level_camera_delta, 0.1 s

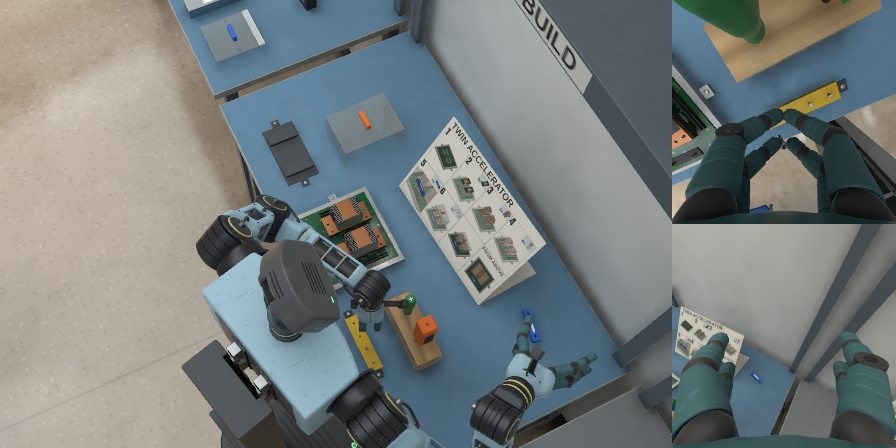R 402 1442 394, 63 37 68, 77 -21 -60, 112, tips 19 -66 131, 19 66 131, -19 66 131, -19 -66 131. L 73 1929 601, 1 100 0, -3 0 -100, 0, tips 19 7 131, 19 -8 131, -19 -10 131, -19 11 132. Base. Camera 2907, -1 91 41, 100 1 0

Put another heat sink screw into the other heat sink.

R500500501500500500500 L510479561500481501500t500499500i500501500m500503499r500497499 B500500500
